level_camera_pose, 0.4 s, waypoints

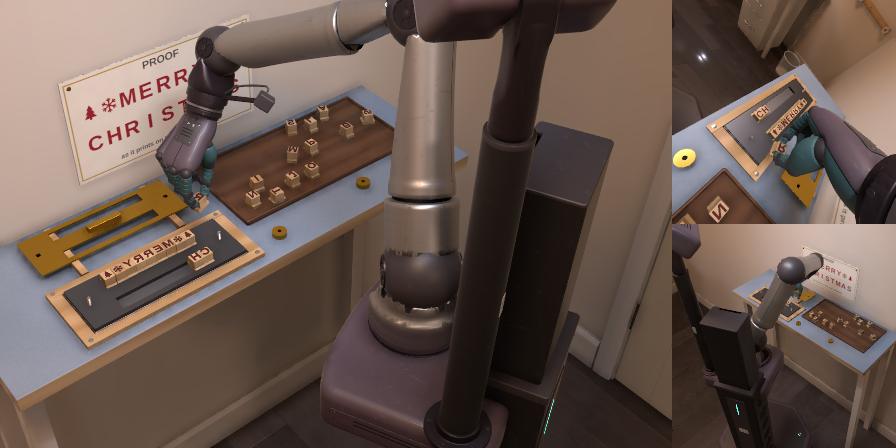R -205 933 1121, 3 100 7, -53 8 -84, 5, tips 15 33 124, 15 61 125, 7 45 63, -10 42 56, -22 41 51. Base. Camera 1013, 1 66 75, 100 -2 0
R449733530503600507447508416005t500500500i500500500m500500500r500500500l500500500 B500500500

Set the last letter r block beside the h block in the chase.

R446734513497599510526511404000t502517494i502484494l501499501
